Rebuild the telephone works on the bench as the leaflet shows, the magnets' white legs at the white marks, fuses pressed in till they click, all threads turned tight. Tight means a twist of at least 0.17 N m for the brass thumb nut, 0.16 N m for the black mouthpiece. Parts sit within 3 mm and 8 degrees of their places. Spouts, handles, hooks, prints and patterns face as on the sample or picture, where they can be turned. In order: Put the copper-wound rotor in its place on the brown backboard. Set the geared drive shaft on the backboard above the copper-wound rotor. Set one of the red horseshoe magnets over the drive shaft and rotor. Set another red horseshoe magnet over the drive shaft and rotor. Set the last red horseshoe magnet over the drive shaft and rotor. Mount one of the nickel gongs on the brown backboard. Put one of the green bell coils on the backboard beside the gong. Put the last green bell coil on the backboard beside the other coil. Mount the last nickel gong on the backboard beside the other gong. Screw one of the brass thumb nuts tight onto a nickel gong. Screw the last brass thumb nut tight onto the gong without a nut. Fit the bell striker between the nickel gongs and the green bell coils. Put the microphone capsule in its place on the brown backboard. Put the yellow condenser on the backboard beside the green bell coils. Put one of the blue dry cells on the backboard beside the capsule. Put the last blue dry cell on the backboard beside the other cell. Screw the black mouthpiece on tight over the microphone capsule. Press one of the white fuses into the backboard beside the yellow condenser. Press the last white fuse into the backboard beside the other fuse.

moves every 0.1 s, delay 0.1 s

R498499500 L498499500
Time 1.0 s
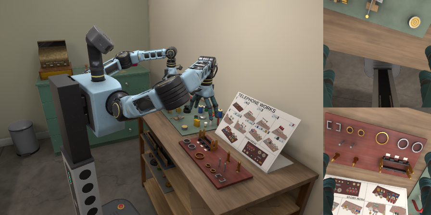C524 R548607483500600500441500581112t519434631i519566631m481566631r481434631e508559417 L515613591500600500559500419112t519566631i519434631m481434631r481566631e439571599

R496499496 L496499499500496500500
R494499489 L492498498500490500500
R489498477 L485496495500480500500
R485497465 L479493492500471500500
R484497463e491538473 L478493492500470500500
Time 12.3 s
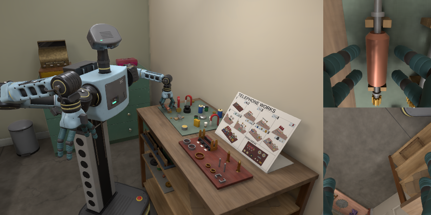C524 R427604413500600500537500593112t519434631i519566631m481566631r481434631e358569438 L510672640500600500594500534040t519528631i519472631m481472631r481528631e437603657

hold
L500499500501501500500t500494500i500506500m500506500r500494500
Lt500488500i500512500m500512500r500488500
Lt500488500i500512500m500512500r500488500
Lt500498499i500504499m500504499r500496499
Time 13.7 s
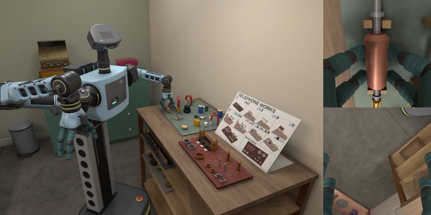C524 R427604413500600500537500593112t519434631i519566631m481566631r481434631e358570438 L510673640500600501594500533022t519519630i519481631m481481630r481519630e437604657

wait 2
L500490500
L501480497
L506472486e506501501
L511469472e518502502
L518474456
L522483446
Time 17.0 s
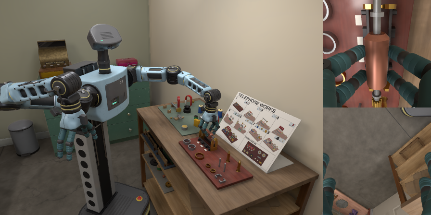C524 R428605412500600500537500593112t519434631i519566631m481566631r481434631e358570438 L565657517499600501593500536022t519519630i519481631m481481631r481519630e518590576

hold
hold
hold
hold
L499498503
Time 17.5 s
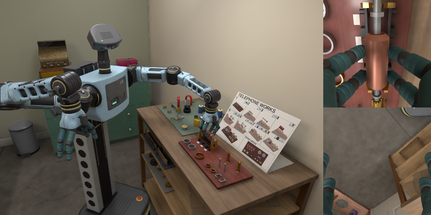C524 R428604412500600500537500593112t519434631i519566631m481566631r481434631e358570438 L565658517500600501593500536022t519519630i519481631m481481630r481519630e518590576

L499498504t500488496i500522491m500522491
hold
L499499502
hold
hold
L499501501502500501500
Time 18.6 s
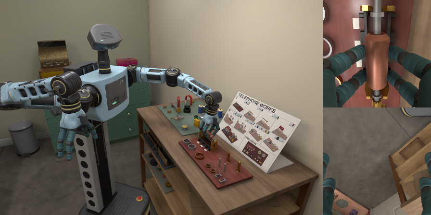C524 R428604412500600500537500593112t519434631i519566631m481566631r481434631e358570438 L566659518498600506593500536022t519519630i519481631m481481630r481519630e516592571

L499503500
L500501500
L499501500498500499500
L499502501496500499500
L499508502495500499500
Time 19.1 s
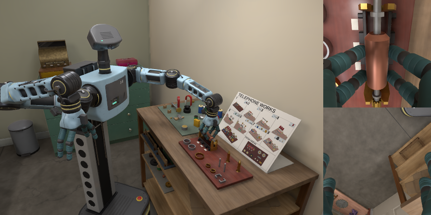C524 R428604412500600500537500593112t519434631i519566631m481566631r481434631e358570438 L566662517497600508593500536022t519519630i519481631m481481630r481519630e516593569

L499513502495500499500
L499518502496500499500
L499517502497500499500
L499512502498500499500
hold
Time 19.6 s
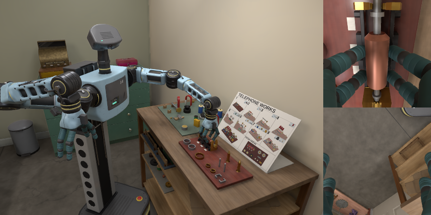C524 R428604412500600500537500593112t519434631i519566631m481566631r481434631e358570438 L566668517499600501593500536022t519519630i519481631m481481630r481519630e517595573

hold
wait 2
L499500502t500494498i500511496m500511496r500489496
Lt500501500i500501500m500501500r500501500
Lt500502500i500498500m500498500r500502500
Lt500504500i500496500m500496500r500504500
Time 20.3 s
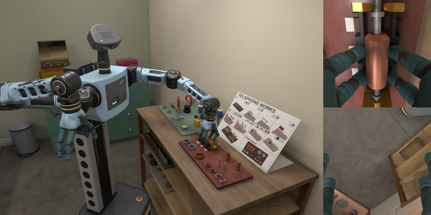C524 R428604412500600500537500593112t519434631i519566631m481566631r481434631e358570438 L565669518500600500593500536023t519520630i519480631m481480631r481519630e517596574

hold
hold
Lt500502500i500498500m500498500r500502500
Lm500498500r500502500
hold
Lt500501500i500499500
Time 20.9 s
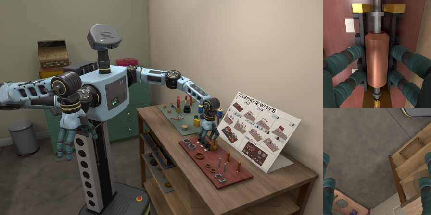C524 R428604412500600500537500593112t519434631i519566631m481566631r481434631e358570438 L565669518500600501593500536033t519524630i519476631m481475631r481524630e517596574

Lt500501501r500501501
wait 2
L499491501
L498481503
L496467508500500499500
L492460516t500496500i500504501m500504501r500496500
L487463531501500498500t500496499i500505499m500505499r500494498
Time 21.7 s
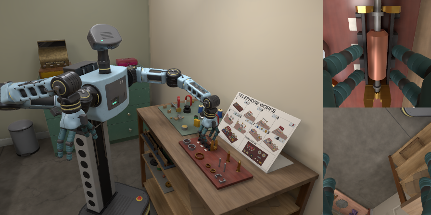C524 R428605412500600500537500593112t519434631i519566631m481566631r481434631e358570438 L565664518500600501593500536035t519525631i519475631m481475631r481525631e518593577

L481472545501500497500t500496500i500504500m500504500r500496500
L476484555501501497500t500494499i500508498m500507498r500491498e499478564
L473493560501501497500t500501500i500500501m500500501r500501500
L471499562502501497500t500501500r500501500
L471502562502500497500i500497501m500498501r500503501
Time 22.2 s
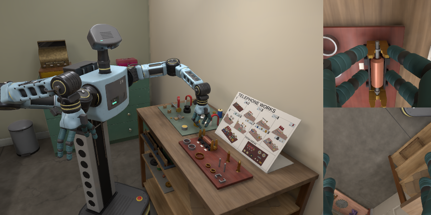C524 R428604412500600500537500593112t519434631i519566631m481566631r481434631e358570438 L557653536506600502593494536022t519519631i519482630m481481630r481518630e518582601

L472502562502500496500
L473503563502500496500
L475503564502500497500
L476503564502501497500
L477503565502501497500
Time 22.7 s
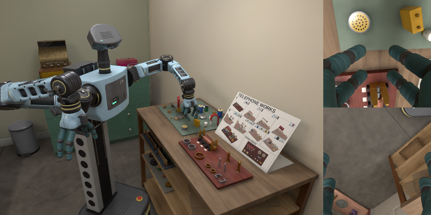C524 R428604412500600500537500593112t519434631i519566631m481566631r481434631e358570438 L544653563513599504593487535027t519522631i519479631m481479631r481521631e507583629

L478503565502500496500
L480503565503500496500
L482503565503500496500
L484503566503500496500
L485503567502500496500e428534526
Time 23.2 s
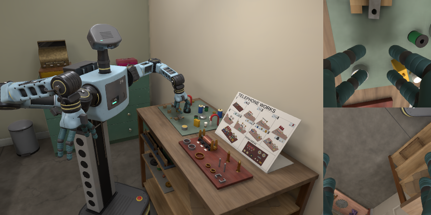C524 R428604412500600500537500593112t519434631i519566631m481566631r481434631e358570438 L535654591519598506592480534027t519522631i519479631m481479631r481521631e483593651

L486502567502500496500
L487503566502501496500
L489503567503500496500
L490503567503500496500e441516498
L490503568503500496500e447513494
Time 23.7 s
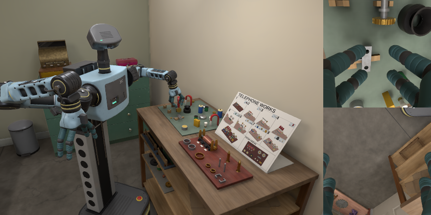C524 R427604413500600500537500593112t519434631i519566631m481566631r481434631e358569438 L528656619525596508591473533027t519522631i519479631m481479631r481521631e451605658

L490505566503500496500e452511492
L491510561503500496500e461506492
L492516553502500496500
L495520538e481497496
L497520522e491490500
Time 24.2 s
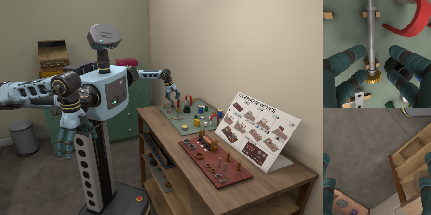C524 R427604413500600500537500593112t519434631i519566631m481566631r481434631e358570438 L524659647531594511589467532027t519522631i519479631m481479631r481521631e432610654

L499514509e497489502
L499507503
L500502500501500499500
L499500500
hold
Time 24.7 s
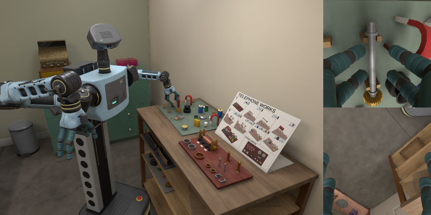C524 R427604413500600500537500593112t519434631i519566631m481566631r481434631e358569438 L523664652532594511589466531027t519522631i519479631m481479631r481521631e430607654

hold
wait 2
L501500499
L501500498
hold
hold
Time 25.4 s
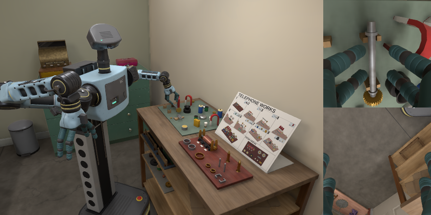C524 R427604413500600500537500593112t519434631i519566631m481566631r481434631e358569438 L523664652533594512588465531027t519522631i519479631m481479631r481521631e429607654

hold
L502503494
L505507488
L508512482
L509516481500499501500
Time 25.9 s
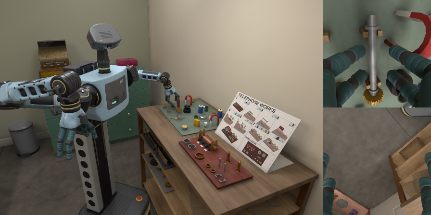C524 R427604413500600500537500593112t519434631i519566631m481566631r481434631e358569438 L524666649533594512588465531027t519522631i519479631m481479631r481521631e431607655

L507517485
L504517492
L501511498
hold
L499501500
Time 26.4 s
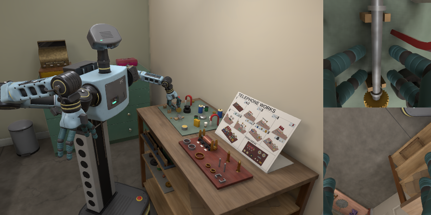C524 R428604413500600500537500593112t519434631i519566631m481566631r481434631e358569438 L527672645532594512588466532027t519522631i519479631m481479631r481521631e436606656

Lt500496500i500505500m500505500r500495500
hold
Lt500496500i500505500m500505500r500495500
Lt500496500i500505500m500505500r500495500
Lt500496500i500505500m500505500r500495500
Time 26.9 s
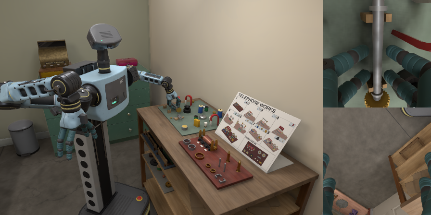C524 R427604413500600500537500593112t519434631i519566631m481566631r481434631e358569438 L526673645532594512588466532018t519518631i519483631m481484631r481517631e436606656

Lt500496500i500505500m500505500r500495500
Lt500496500i500505500m500505500r500495500
Lt500496500i500505500m500501500r500499500
Lt500499500i500502499m500502499r500498499
Lt500494497i500511495m500511495r500488495
Lt500488494i500520490m500521490r500479490
Lt500484492i500526486m500526486r500473486
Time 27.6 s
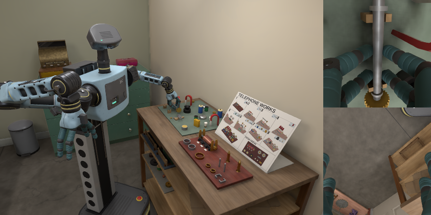C524 R427604413500600500537500593112t519434631i519566631m481566631r481434631e358569438 L526672645532594512588466532009t519513631i519488631m481488631r481513631e436606656

Li500525486
Lr500475486
hold
hold
L500491498e498504499
L501482494
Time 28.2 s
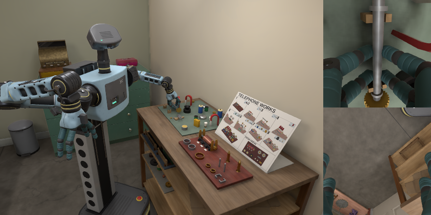C524 R427604413500600500537500593112t519434631i519566631m481566631r481434631e358569438 L527673645532594512588466532006t519511630i519489631m481489631r481511631e436606656

L505477479499500501500
L510478462499500503500
L515482447499500504500
L517485440498500505500e555492503
L517488437498500505500e561489499
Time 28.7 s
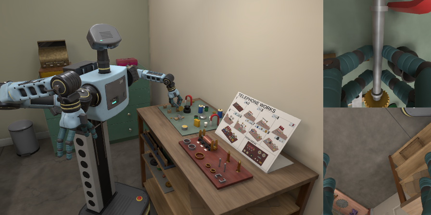C524 R427604413500600500537500593112t519434631i519566631m481566631r481434631e358570438 L530665634529595511589468532006t519511630i519489631m481489631r481511631e444606658

L517488437498499504500e564485494
L517488436498499504500e568477488
L517488437497500504500
L517488437497500505500
L517488437497500505500
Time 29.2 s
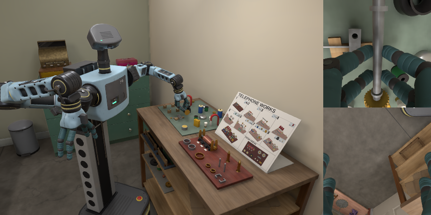C524 R428604413500600500537500593112t519434631i519566631m481566631r481434631e358569438 L538660606523597509591475534006t519511630i519489631m481489631r481511631e473598655

L517488436497500504500
L517488435497500504500
L517488436497500504500
L517488436497500504500
L517488436497500504500
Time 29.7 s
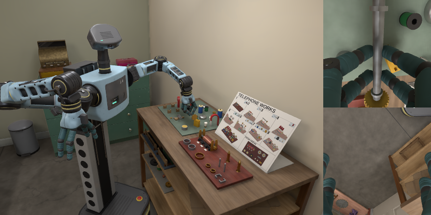C524 R428604412500600500537500593112t519434631i519566631m481566631r481434631e358569438 L547655578515599507592483535006t519511630i519490631m481489631r481511631e499586639

L517488436497499504500
L517488437497499504500
L517488437497500504500
L517488437497500504500
L517489437497500504500
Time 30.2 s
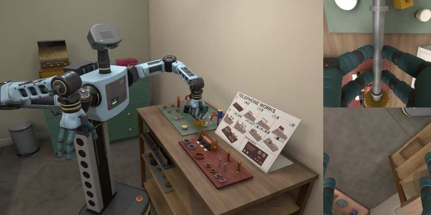C524 R428604412500600500537500593112t519434631i519566631m481566631r481434631e358569438 L556650550508600504593491536006t519511630i519490631m481489631r481511631e514581614

L517492439497499504500
L516498442497500503500
L514508448497500502500
L512518458497500502500
L508524473
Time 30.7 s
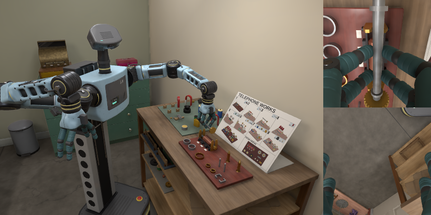C524 R428604412500600500537500593112t519434631i519566631m481566631r481434631e358569438 L563649524501600501593498536006t519511630i519490631m481489631r481511631e519584585

L505523488
L503516498
hold
L500501502
hold
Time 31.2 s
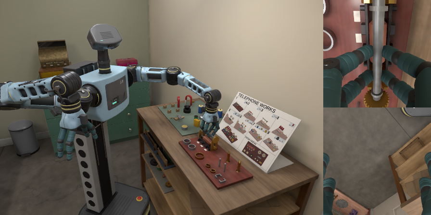C524 R428604412500600500537500593112t519434631i519566631m481566631r481434631e358570438 L566657516500600500593500537006t519511630i519490631m481489631r481511631e518590575

hold
hold
hold
L499498503
L499498503
Lt500487494m500525486
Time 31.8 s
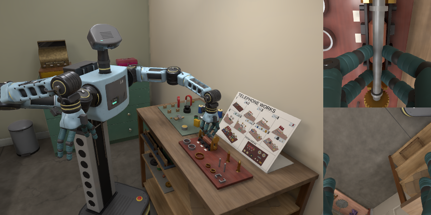C524 R428604412500600500537500593112t519434631i519566631m481566631r481434631e358570438 L566657516501600499593500537006t519511630i519490631m481489631r481511631e518590576

hold
hold
L500500502502499501500
L499501503504499502500
L499504502506499502500
L499505501506500502500
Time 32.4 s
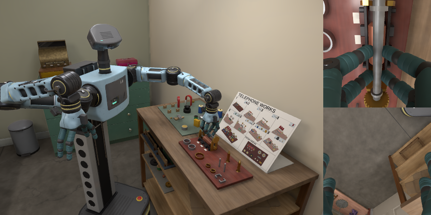C524 R428604412500600500537500593112t519434631i519566631m481566631r481434631e358570438 L566657517499600501593500537006t519512630i519490631m481489631r481511631e517591574

L499506501
L499505501
L499503500
L500501499
L500501499498500499500
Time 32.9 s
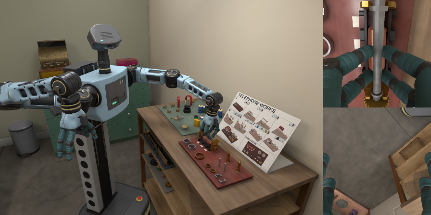C524 R428604412500600500537500593112t519434631i519566631m481566631r481434631e358570438 L566660517497600507593500537006t519512630i519490631m481489631r481511631e516593569

L500503500496500498500
L499506502494500498500
L499507503494500498500
L498505503495500499500
hold
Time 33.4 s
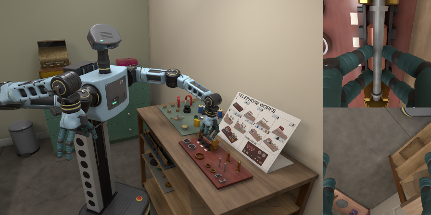C524 R428604412500600500537500593112t519434631i519566631m481566631r481434631e358570438 L566662516500600501593500537006t519512630i519490631m481489631r481511631e517593573

L499500502
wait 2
Lt500493497i500513494m500513494r500487494
Lt500501500i500501500m500501500r500501500
Lt500502500i500498500m500498500r500502500
Lt500504500i500496500m500496500r500504500
Lt500504500i500496500m500496500r500504500
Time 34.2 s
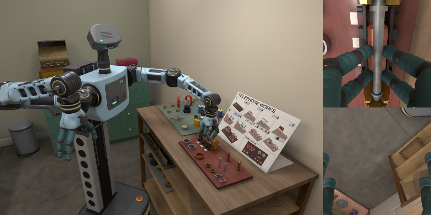C524 R427604412500600500537500593112t519434631i519566631m481566631r481434631e358569438 L566663517500600499593500537009t519513630i519488631m481488631r481513631e517593575

hold
Lt500501500i500496500m500496500r500503500
Lt500501501r500502500
hold
Lt500501501r500501500
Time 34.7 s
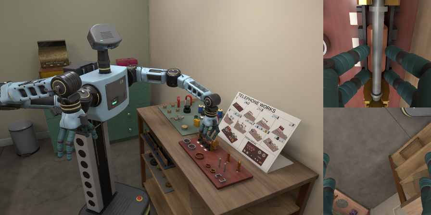C524 R428604412500600500537500593112t519434631i519566631m481566631r481434631e358570438 L566663517500600499593500537018t519517630i519483631m481483631r481517631e517593575

Lt500501500i500499500
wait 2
L499491502
L499482505500499500500t500506500i500494500m500494500r500506500
L497474517500496499500t500518500i500482500m500482500r500518500
L495472532500493499500t500522500i500478500m500478500r500522500
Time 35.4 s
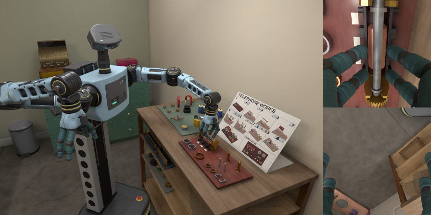C524 R428604412500600500537500593112t519434631i519566631m481566631r481434631e358570438 L566659517500600499592500538026t519521631i519479631m481480631r481520631e518592576

L492479549500490499500e505478555
L490488560500487499500
L489495565500485499500
L488497566500485499500
L488498566500485499500
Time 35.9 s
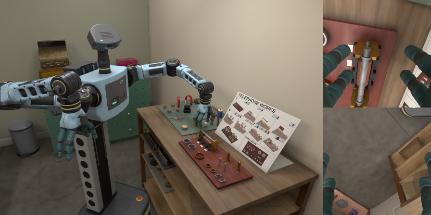C524 R428604412500600500537500593112t519434631i519566631m481566631r481434631e358570438 L562653539503600499584497554065t519541631i519460631m481460631r481540631e518584599

L488499566499485499500
L489499567499485499500
L489499567499485499500
L489499567500485499500
L489499566500485498500
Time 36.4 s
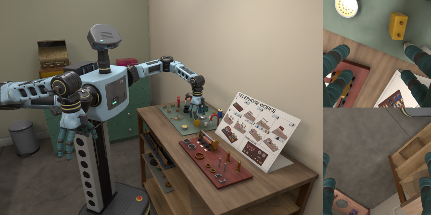C524 R428604412500600500537500593112t519434631i519566631m481566631r481434631e358570438 L556652568507600499570496571066t519541631i519459631m481459631r481541631e509584627

L489499566500484498500
L489499566499484498500
L488499567499485499500
L488499567499485499500
L489499566500485499500
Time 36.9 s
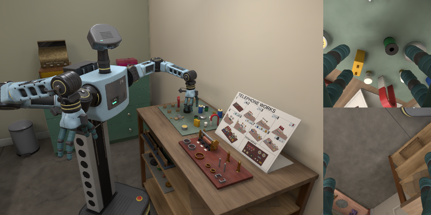C524 R428604412500600500537500593112t519434631i519566631m481566631r481434631e358570438 L551651596510599499552496585066t519541631i519459631m481459631r481541631e490590647

L489499566500485498500
L489499566499485498500e456522518
L488499567499485498500e457520515
L488500566499484498500e459520511
L488500566499484498500e465516507
